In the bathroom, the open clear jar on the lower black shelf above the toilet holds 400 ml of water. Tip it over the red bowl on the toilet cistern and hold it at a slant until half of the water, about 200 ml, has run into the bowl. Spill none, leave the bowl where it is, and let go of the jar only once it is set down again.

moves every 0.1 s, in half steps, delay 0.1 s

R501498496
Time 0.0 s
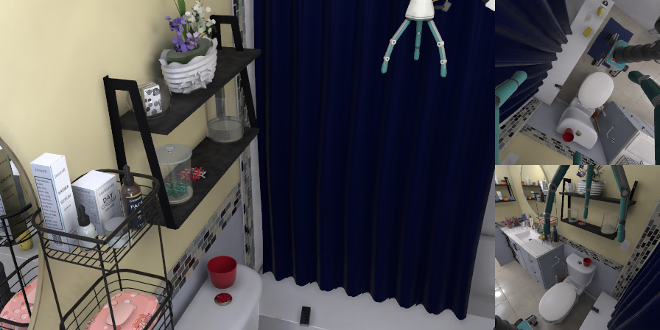C528 R621636658500600500469500405175t500404700i583548700m417548700e697607639

B501503500
B503511500
B506523500
B510534500
B512544499
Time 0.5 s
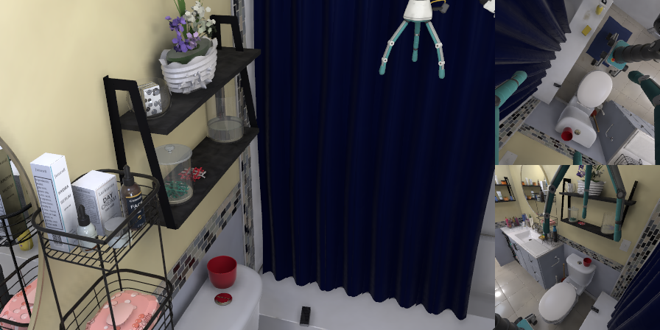C528 R616637653500600499469499405175t500404700i583548700m417548700e691606631

R495492478 B514551499
B516557500
B518560500
B518561499
B518561499
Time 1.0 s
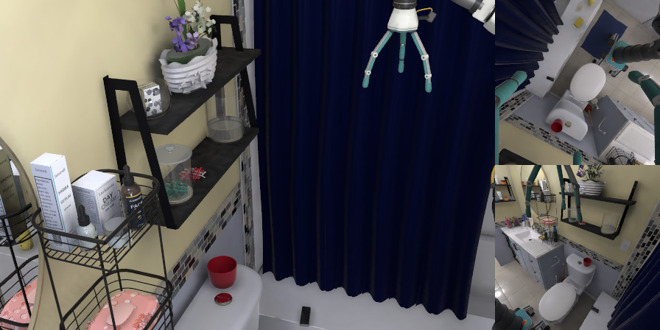C528 R597636622500600500469500405175t500404700i583548700m417548700e674606603

B517559500
B516556500
B514550500
B512542500
B509532500
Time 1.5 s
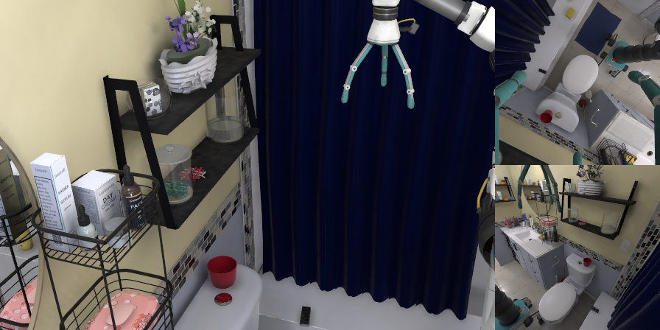C528 R580636598500600500469500405175t500404700i583548700m417548700e657607580

B507522499
B503511500
hold
hold
hold
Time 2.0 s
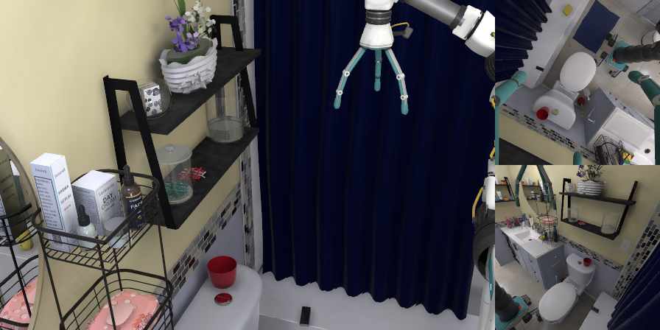C528 R577636594500600500469500405175t500404700i583548700m417548700e654607575

hold
hold
hold
hold
hold
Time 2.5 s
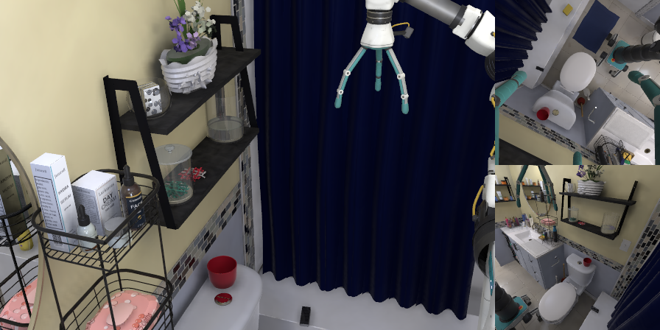C528 R577636594500600500469500405175t500404700i583548700m417548700e654607574

hold
hold
hold
hold
Rt500504499i510506495m504498499
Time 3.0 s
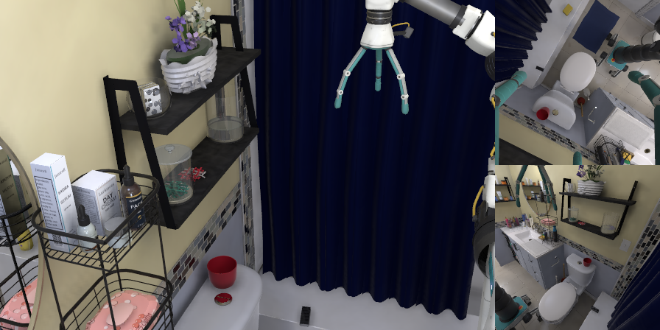C528 R577636594500600500469500405175t500404700i583548700m417548700e654607574

Rt500507500i523513487m507496500
Rt500509501i523514487m508495501
Rt500512501i522513485m510494501
Rt500511501i515509489m510494501
Rt500511500i511506492m509495500
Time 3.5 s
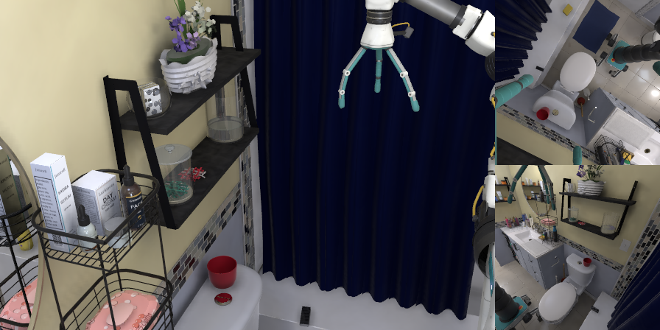C528 R577636594500600500469500405175t500420700i614566681m431540700e654607574

Rt500511499m509495499
Rt500510499m508495499
Rm506497499
hold
Rt500501500
hold
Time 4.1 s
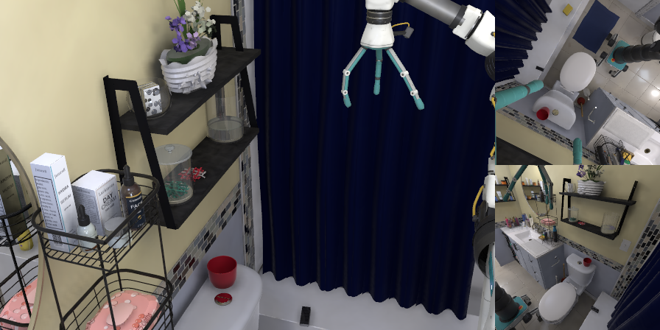C528 R577636594500600500469500405169t500433699i620569677m442534699e654607574

hold
hold
hold
R502496492
R502496490
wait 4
R476512513500498510500e497524536
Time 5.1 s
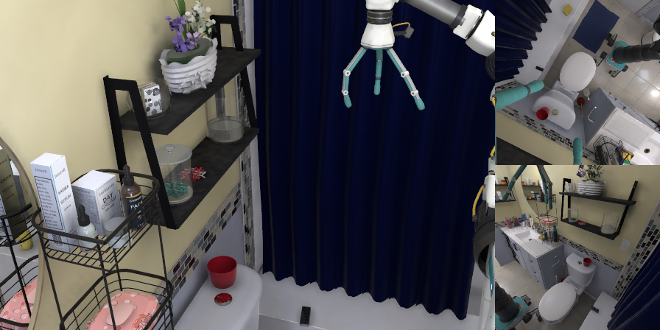C528 R577636593500600500469500405169t500433699i620569677m442534699e654606574

R450526529497494520500e496540559
R424542547494492532500
R409550558491492537500
R403550556490492541500
R401548551489490543500
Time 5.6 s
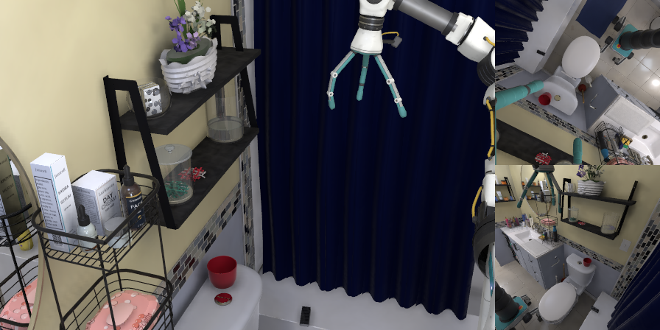C528 R563644601483598496474491404169t500433699i620569677m442534699e652615586

R403546548489490545500
R406544545488492547500
R413538542488494547500
R418534539488494547500
R423530536488496547500
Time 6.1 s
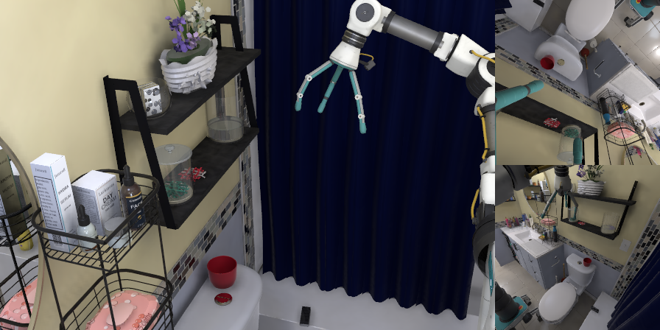C528 R540653612453587486485476404169t500433699i620569677m442534699e653629599

R427530535486496546500
R436526533486496546500e510596558
R442524533486498546500e511600556
R449522532484500546500
R455520532484500546500
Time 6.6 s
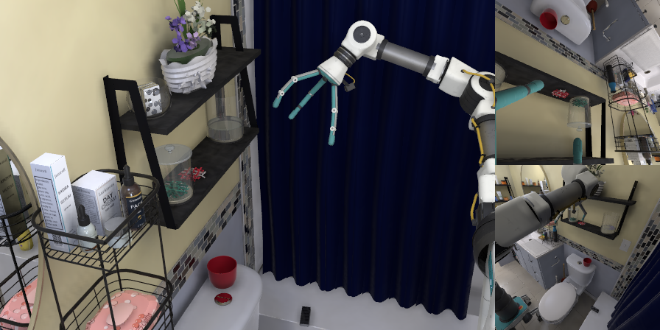C528 R524658619428565476498464407169t500433699i620569677m442534699e655647610

R461518532485502544500
R469518532485504544500
R476518531485506544500
R483518533484508546500
R491520535484510546500
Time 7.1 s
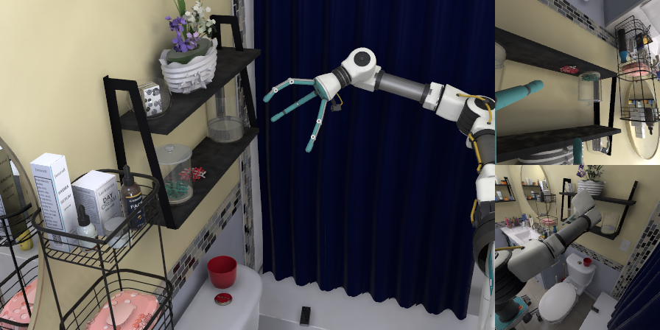C528 R515660627411536472509455411169t500433699i620569677m442534699e659667617

R497522536483512543500
R503524538483514541500
R507526539484518539500
R511528538484522539500
R516532537483526537500
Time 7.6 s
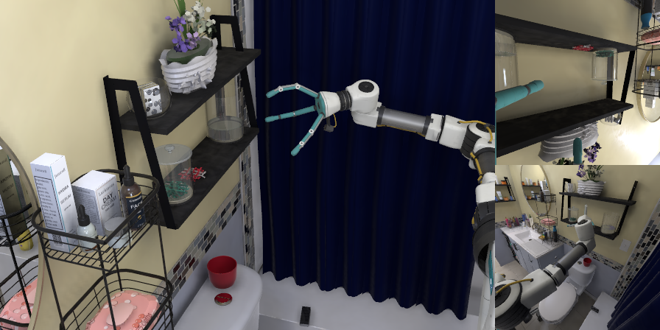C528 R513664636402504479516449415169t500433699i620569677m442534699e666688618

R517536537483530533500
R516540535483534527500
R511540530482536522500
R506538524481538518500
R499532520481540512500
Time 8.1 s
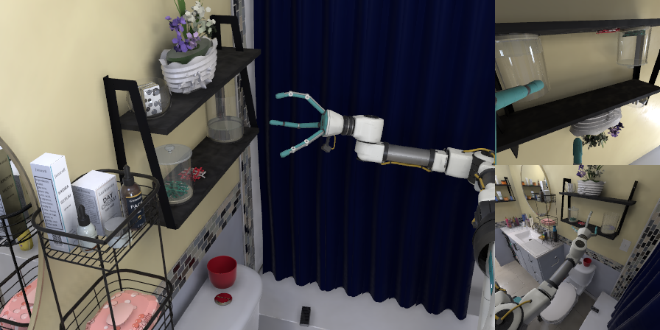C528 R516670647402481504508441420169t500433699i620569677m442534699e669713614

R496526517480540507500
R492520515479540503500e444608467
R491516512477540500500e435592469
R489512510476540498500e432570477
R489506510474540498500e430546484
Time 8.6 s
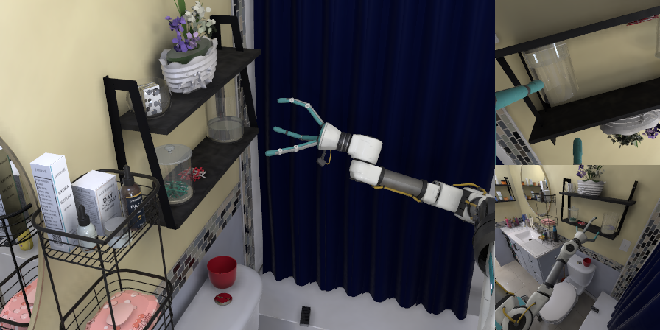C528 R515676653408480535489429430169t500433699i620569677m442534699e657735607

R492502508474540498500
R495498505474538498500
R496496501472538497500
R496494499472536497500
R497492495476530498500
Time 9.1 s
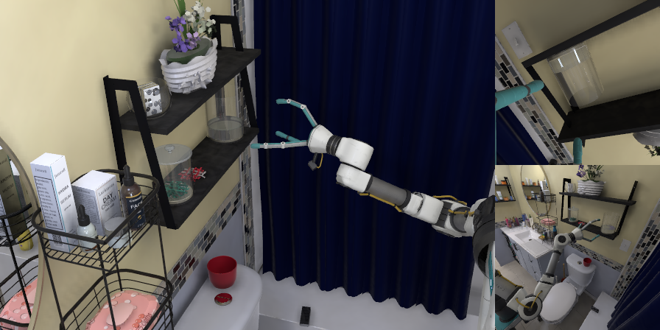C528 R514678657422491562471418451169t500433699i620569677m442534699e640739606

R500494494480524497500
R501494494
R503494497494508499500
hold
hold
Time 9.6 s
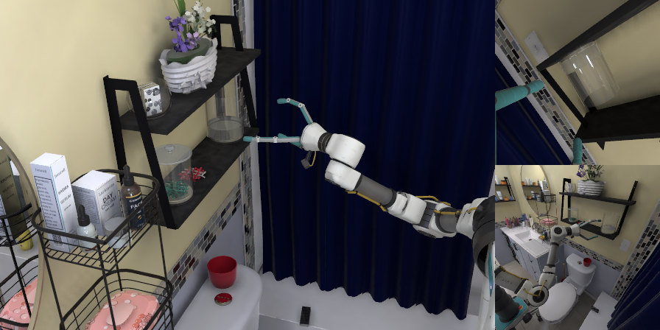C528 R514678657431500572464414465169t500433699i620569677m442534699e631739606

R501498496
hold
R489498510
R467496533
R445496556
R428496573
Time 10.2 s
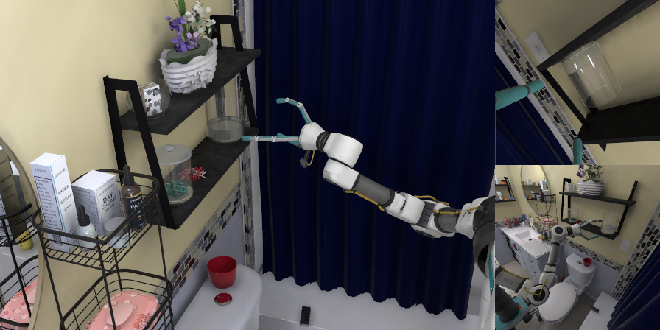C528 R511678661431500573464414465169t500433699i620569677m442534699e627738605

R420496579
R419494583500500502500
R421496577
R427496570
R434496560
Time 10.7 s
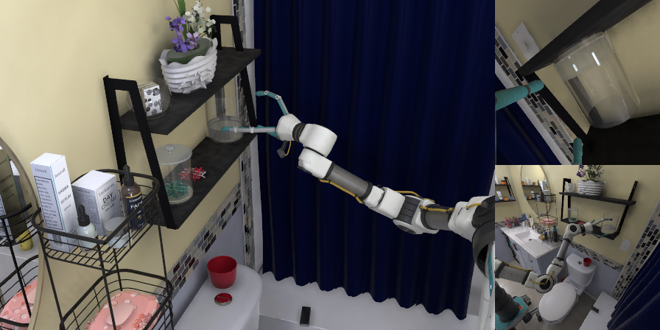C528 R494678678431500573464413466169t500433699i620569677m442534699e611732604

R443496548
R454494536
R465496524
R478494513
R488496505
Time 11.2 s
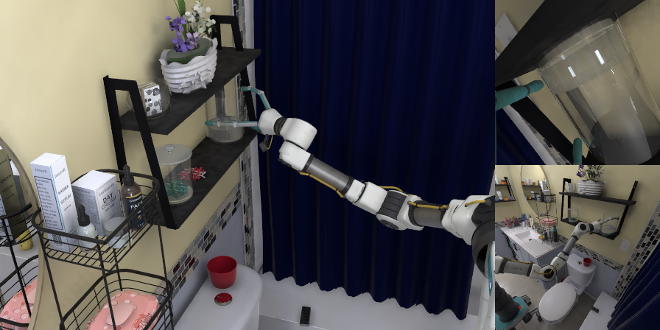C528 R483678688431500573464413466169t500433699i620569677m442534699e601727602

hold
hold
hold
Ri493496505
Ri483490513
Ri478487516
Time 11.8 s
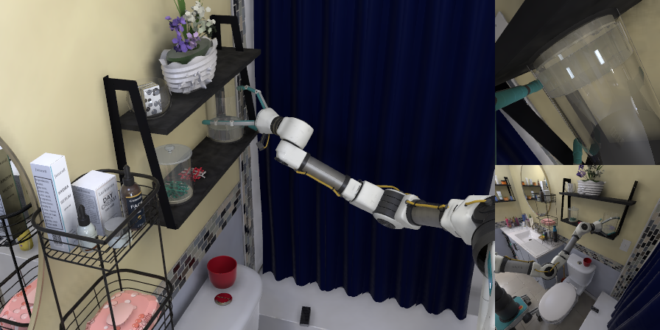C528 R482678689431500573464413466166t500433699i615567681m442534699e600726602

Ri477487514
Ri476486512
Ri475486511
Ri475486509
Ri475486508
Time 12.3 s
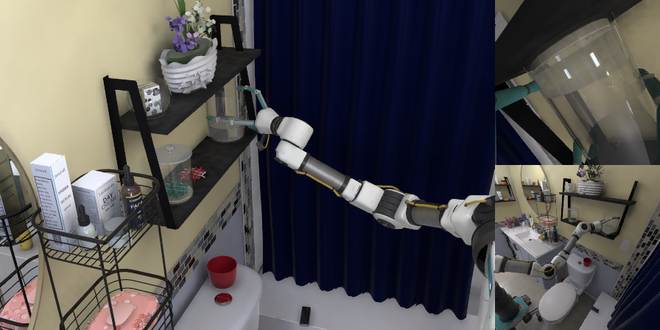C528 R481678689431500573464413465145t500432699i588551698m442533699e600726602

Rt500502500i475485508m501501501
Rt500504501m503502501
Rt500506501m505504501
Rt500508501m507505501
Rt500509501m508505501
